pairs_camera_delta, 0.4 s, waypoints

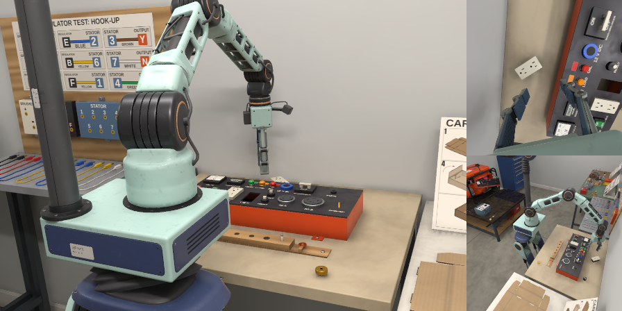R 91 25 1516, 7 96 27, 2 27 -96, 77. Base. Camera 560, -6 -96 -28

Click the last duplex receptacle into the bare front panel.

position x=+51 y=+12 z=+38 rotation rx=-0.6 ry=-15.4 rz=-4.3 grip=+10 | base forward=+0 left=+0 turn_left=+0.0
